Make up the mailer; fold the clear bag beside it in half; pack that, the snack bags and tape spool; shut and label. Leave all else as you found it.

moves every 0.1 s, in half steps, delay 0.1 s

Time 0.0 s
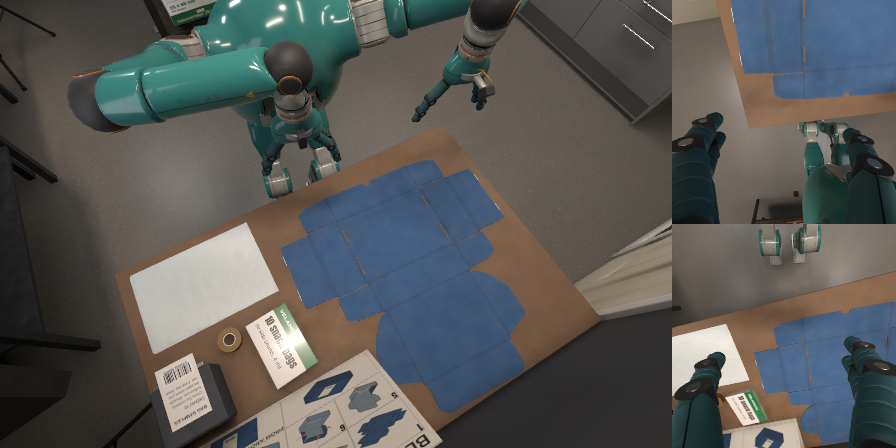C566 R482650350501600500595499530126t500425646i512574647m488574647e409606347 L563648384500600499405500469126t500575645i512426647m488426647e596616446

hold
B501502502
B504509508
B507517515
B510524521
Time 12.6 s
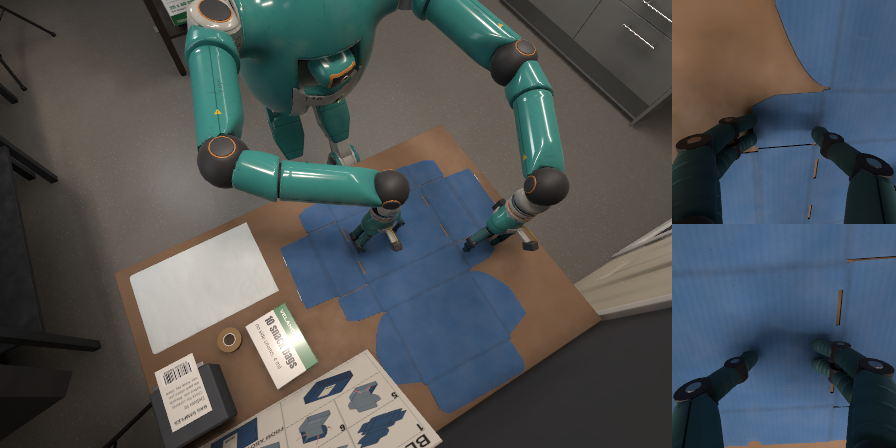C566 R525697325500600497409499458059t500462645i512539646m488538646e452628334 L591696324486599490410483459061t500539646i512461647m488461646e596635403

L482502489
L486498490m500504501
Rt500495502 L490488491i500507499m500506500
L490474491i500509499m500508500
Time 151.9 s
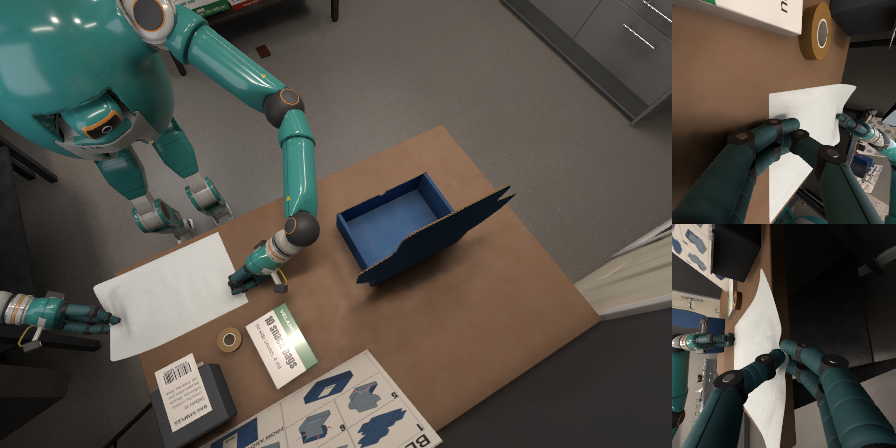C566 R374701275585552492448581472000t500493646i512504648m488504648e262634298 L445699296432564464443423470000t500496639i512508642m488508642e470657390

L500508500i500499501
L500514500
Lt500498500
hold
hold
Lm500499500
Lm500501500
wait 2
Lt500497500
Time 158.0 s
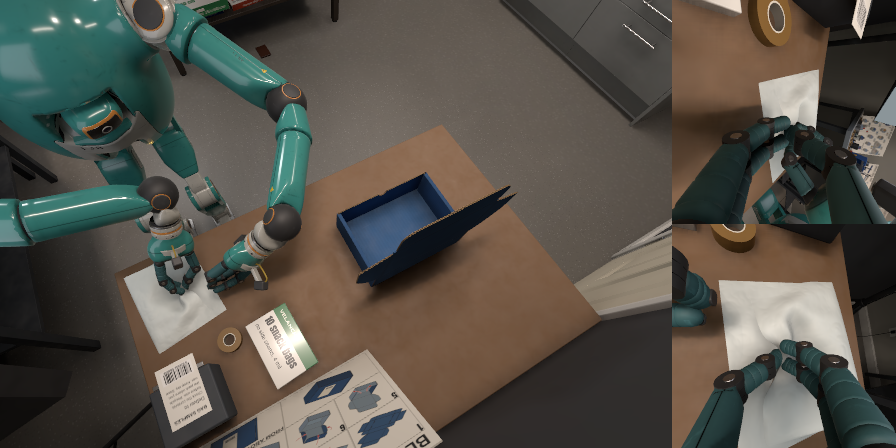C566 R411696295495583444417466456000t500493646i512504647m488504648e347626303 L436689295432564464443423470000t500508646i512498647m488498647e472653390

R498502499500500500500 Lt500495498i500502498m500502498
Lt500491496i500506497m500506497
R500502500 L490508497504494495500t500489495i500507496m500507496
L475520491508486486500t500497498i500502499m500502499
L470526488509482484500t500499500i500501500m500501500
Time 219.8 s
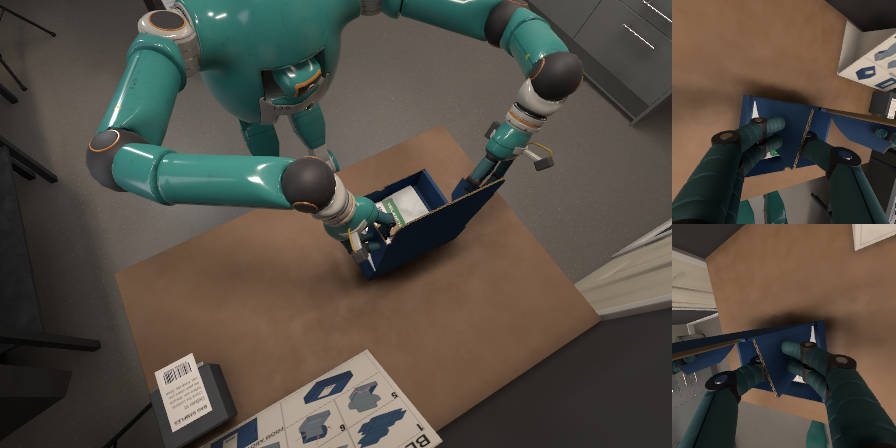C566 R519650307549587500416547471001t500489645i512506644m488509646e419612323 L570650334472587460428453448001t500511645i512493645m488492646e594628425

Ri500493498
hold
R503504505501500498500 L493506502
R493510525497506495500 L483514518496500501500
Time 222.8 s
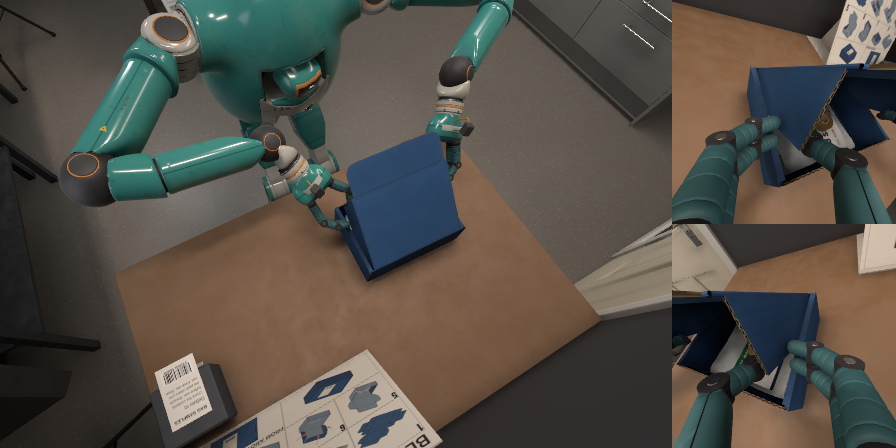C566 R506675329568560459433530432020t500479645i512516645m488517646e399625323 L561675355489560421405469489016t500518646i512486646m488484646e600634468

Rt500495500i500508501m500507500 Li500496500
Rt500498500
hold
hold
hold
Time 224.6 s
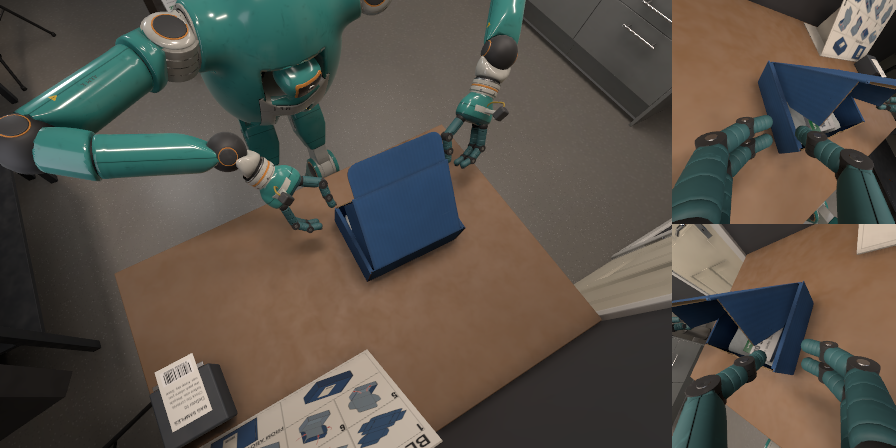C566 R492668328573565480441546434038t500472645i512527646m488527646e378613332 L573668366472566430411456495024t500521646i512480646m488480646e596614479

R496472484536498504500 L573476429520502512500
R504470486536500504500 L570480419520502510500
R505472489536500506500 L555496411520502512500
R507472489538498506500 L542512406520500512500
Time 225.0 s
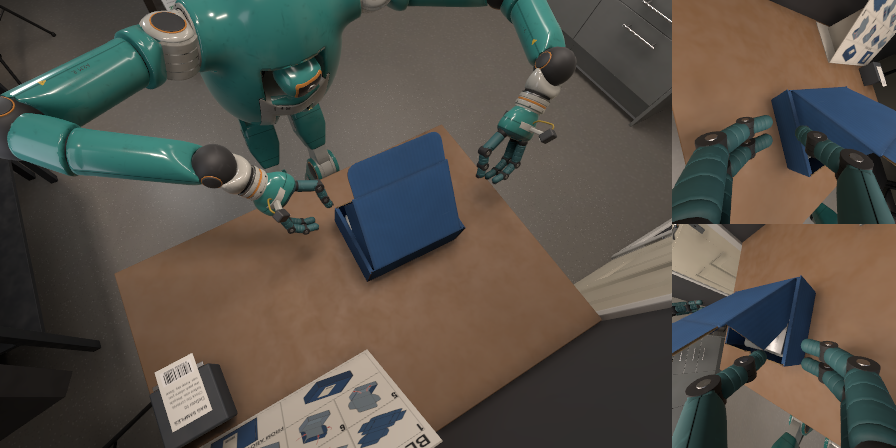C566 R491662326571570498440560447038t500472645i512527646m488527646e376607335 L589663351464572441415448489024t500521646i512480646m488480646e601630462

R508472492538498504500 L527532402518500511500
R506472491536500504500 L512542402513502512500
R506476493532500505500 L504544416510502509500
R506480493528498503500 L502540430509500506500
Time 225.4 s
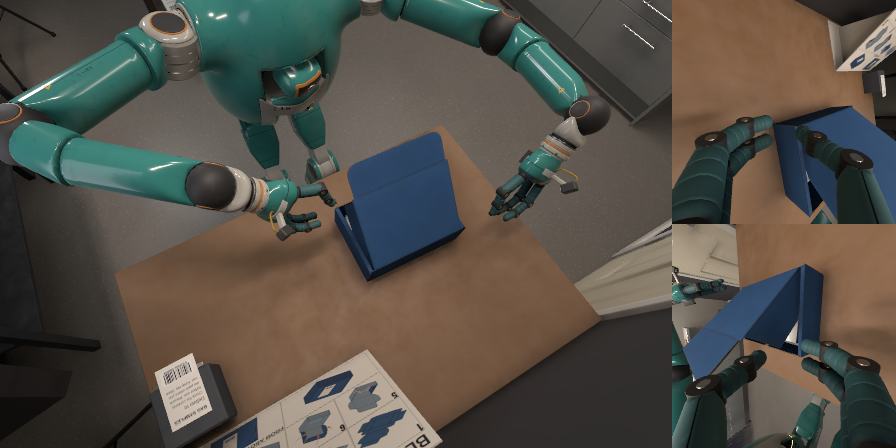C566 R492656324569570518438570465038t500472645i512527646m488527646e380608332 L593671330454574451421440484024t500521646i512480646m488480646e595638431

R506482493526498503500e519500491 L502536440509500506500
R505480491528500503500 L500524461
R505474489532500505500
R506474491536500506500
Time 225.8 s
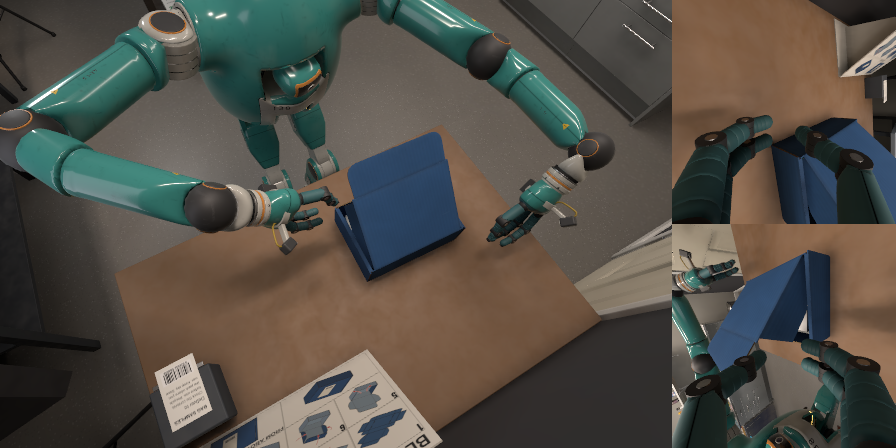C566 R493651322567566533437575480038t500472645i512527646m488527646e384609330 L592677320450574455424438482024t500521646i512480646m488480646e585637412

R508472492536500506500 L504500501500498500500
R507474489536500504500
R507474489536500504500
R508476492536500506500
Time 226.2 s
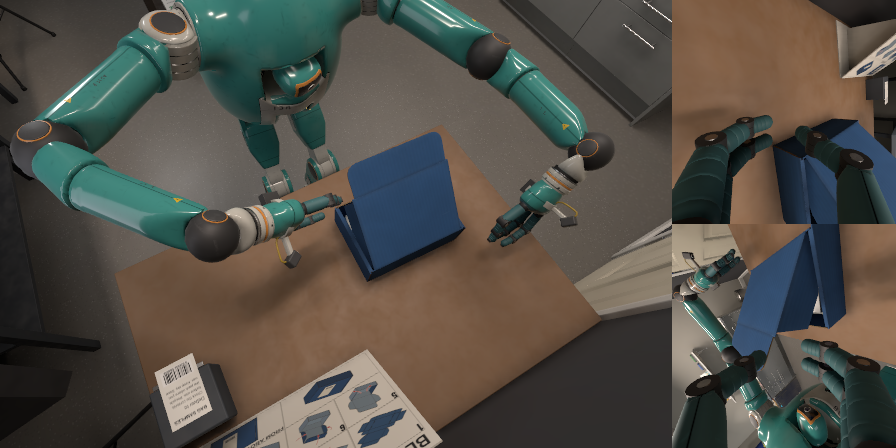C566 R495645321565556551434575501038t500472645i512527646m488527646e390612327 L593677320451574454424438482024t500521646i512480646m488480646e585638412

R510474494536498506500
R512478501535500508500
R514482508534500511500
R518484517533500515500
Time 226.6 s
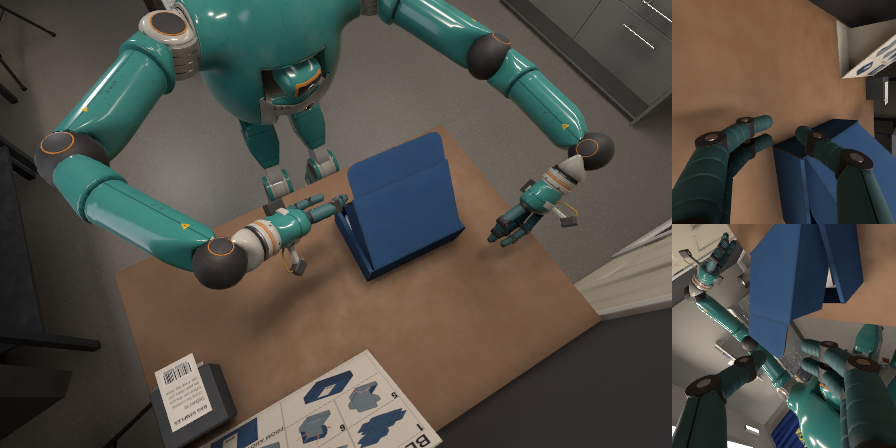C566 R497639321563544564431569521038t500472645i512527646m488527646e398615325 L593677320451574454424438481024t500521646i512480646m488480646e585638412

R521486522531500515500
R514492516520500510500e519498497
R505498505
hold
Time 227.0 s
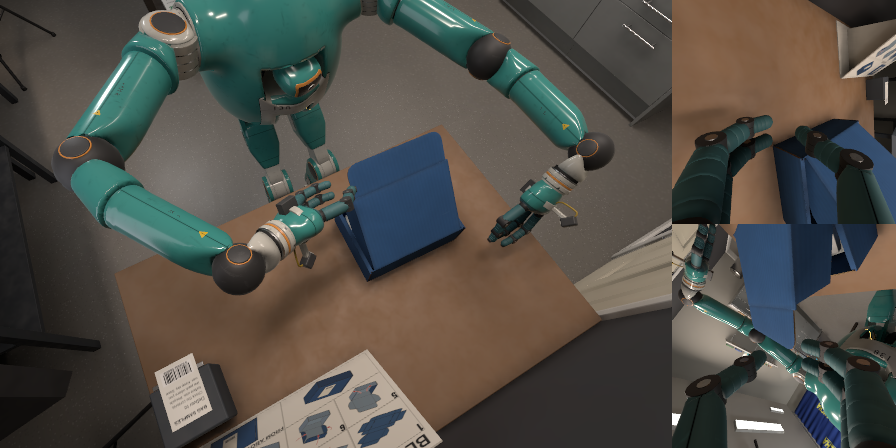C566 R500637324559537572425558532038t500472645i512527646m488527646e404615323 L593677320451574454424438481024t500521646i512480646m488480646e585638412

hold
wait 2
R512518530497500497500t500505500i500496500m500495500 L463510484503500503500t500494500i500504501m500504501
R525536559493500496500 L428520466505500504500
R529534560t500505500i500496500 L413524460505502504500t500494499i500504500m500505500
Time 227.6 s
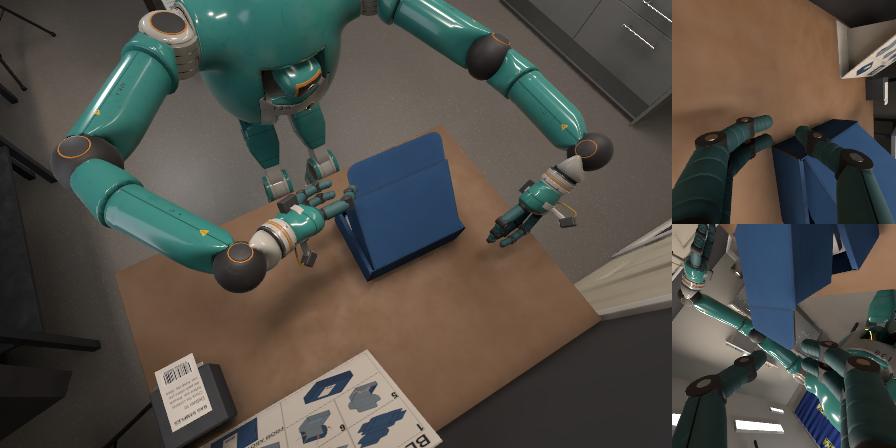C566 R501638327559537572425559532036t500473645i512526646m488526646e403616324 L590678319450574455425437481023t500520646i512480646m488480646e585638411

R530522543t500505500i500496500m500495500 L415522460507500506500t500494500i500506500m500506500
R520512524t500505500i500496500m500496500 L416522458507500506500t500495500i500506500m500506500
Rt500505500i500496500m500495500 L415524460505502505500t500495500i500505500m500506500
Rt500505500i500496500m500495500 L417522463505500505500t500495500i500506500m500506500
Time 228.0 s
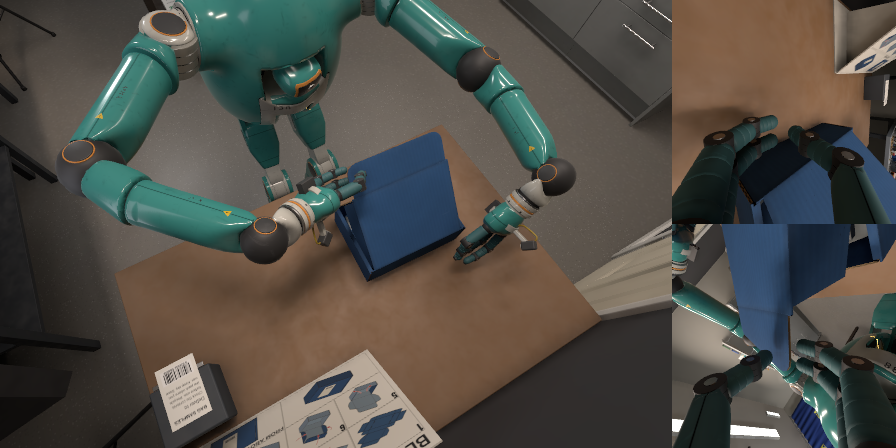C566 R507644337560538571426560530024t500480645i512521646m488520646e404617323 L571683310447574459427436478009t500512646i512486647m488487647e579642405

Rt500505500i500496500m500495500 L422520468505500505500t500495500i500506500m500506500
Rt500505500i500496500m500495500 L432512484503500503500t500495500i500506500m500506500
Rt500505500i500496500m500495500 L442508499t500499499i500502499m500502499
R500500500t500505500i500496500m500495500 L452504508t500490495i500508496m500508496
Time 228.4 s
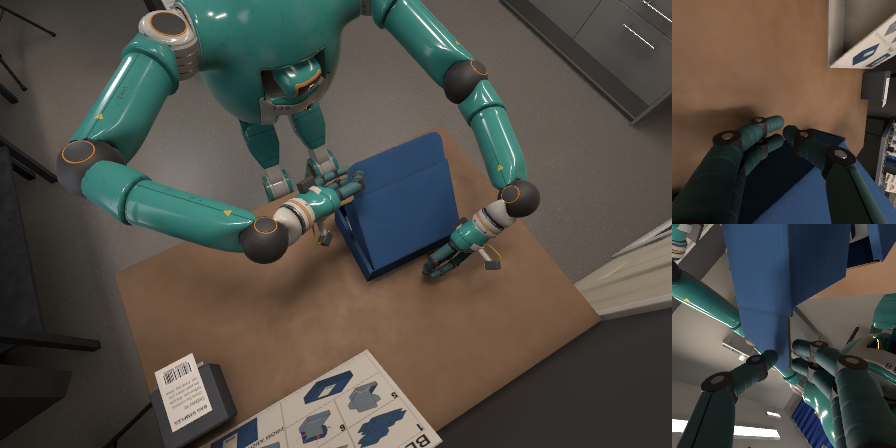C566 R507644336560538571426560530013t500486645i512516646m488515646e404617323 L554687304444574462429434476000t500507646i512493647m488493647e573644399

Rt500505500i500496500m500495500 L460500510t500480488i500516492m500517491
Rt500505500i500496500m500495500 L478500506t500471480i500523487m500524486
R500502500498500499500t500499500i500496500m500498500 Lt500477485i500519490m500520489
R499506504486500492500i500496500m500500499 L498500501t500484491i500512494m500513494
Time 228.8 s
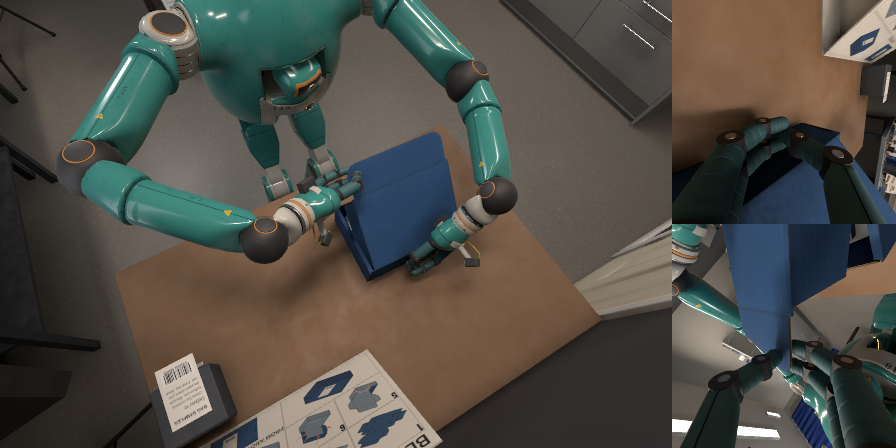C566 R507644336560538571426560530004t500490646i512512646m488510647e404617323 L546687305445574461429434476000t500501643i512498645m488498645e575646402

R496510507473500486500t500499499i500495500m500500499 Lt500493496i500506497m500506497
R495510509469500485500i500495500e476484506 L500500500t500499499i500501500m500502500
R496510507467500483500t500507497i500496498m500495498e473484507 Lt500504501i500497501m500497501
R495512509467500483500t500521490i500487493m500485494 Lt500504501i500497501
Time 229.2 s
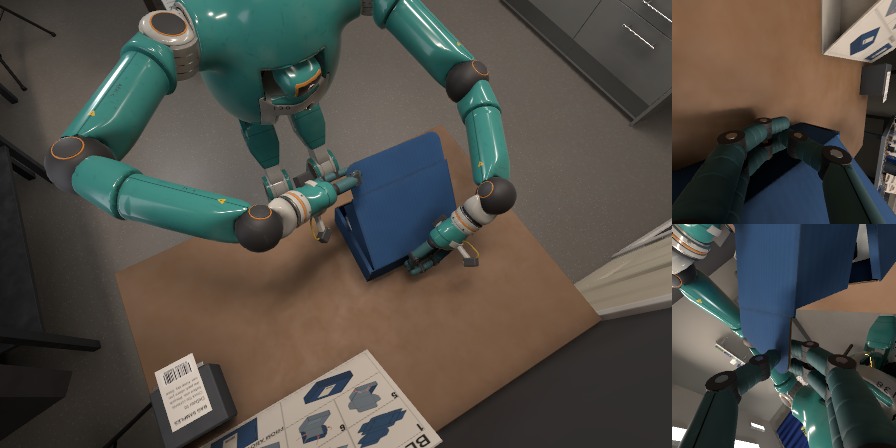C566 R507646338563544564431570520005t500488646i512509647m488510646e400616324 L545688305445574461429434476000t500500643i512497645m488498645e575647402

R496510507467500485500t500531481i500478487m500477488
R496512507467500485500t500532479i500473484m500478488
R495510509467500483500t500530480i500472483 Lm500498501
R496512507467500483500t500529481i500471483 Lt500503501i500498501
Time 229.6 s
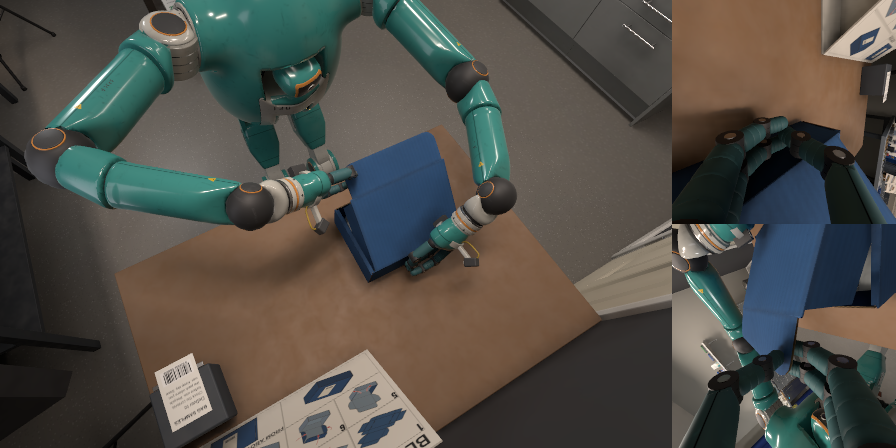C566 R506648339569551552441580501000t500492644i512510647m488505645e394614326 L546688305445574461429434476000t500502643i512496645m488497646e575647402

R496512507467500485500
R496514505467500485500 Lm500498501
R497512503465500484500
R499512504465500484500t500528482i500469482
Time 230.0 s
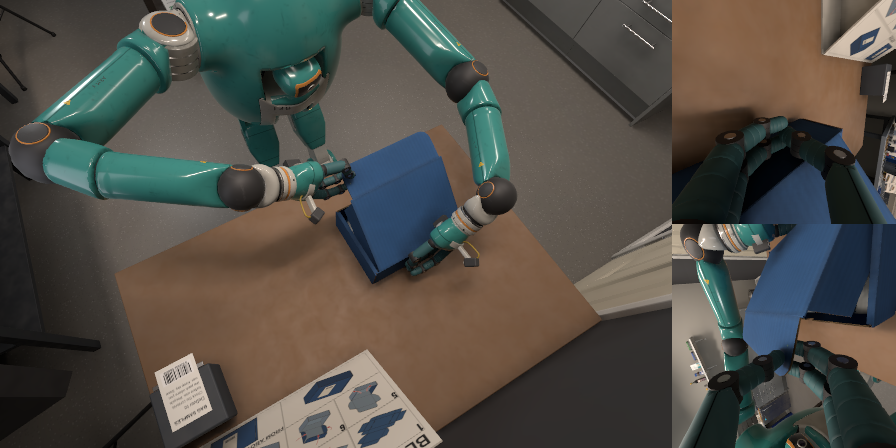C566 R505651340575553539451585481000t500492644i512511647m488505644e388613328 L546687305445574461429434476000t500503643i512496646m488497646e575647402

R499512504465500484500 Lt500503500m500498500
R497514503465500484500e485488510 Lm500498500
R497514503465500484500e489484509
R499512502465500484500i500468480e492478508
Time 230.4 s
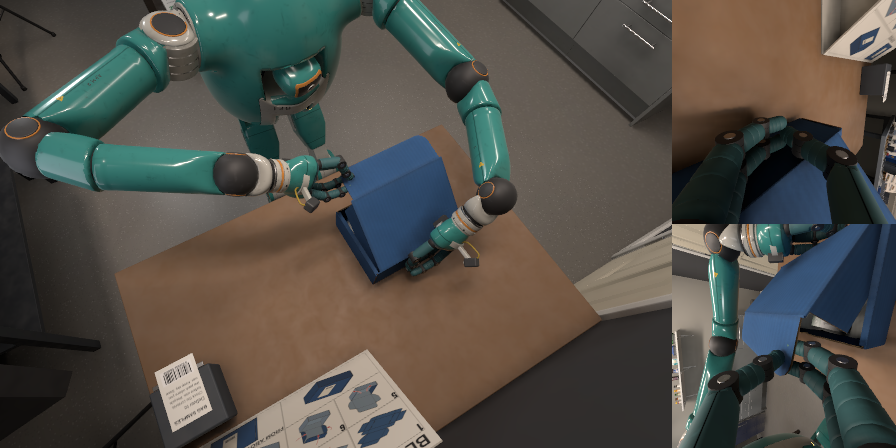C566 R505654341582551526461583459000t500492644i512511648m488505644e384612330 L546687305444574461429434476000t500505643i512495646m488495646e575647402

R498514501467500485500 Lt500489494i500509495m500509496
R498510499472500488500 L502498501500500500500t500477486i500519490m500519490
R498510501478500490500 Lt500472481i500523486m500523486
R499508502480498490500e498508499 Lt500480487i500517490m500517490
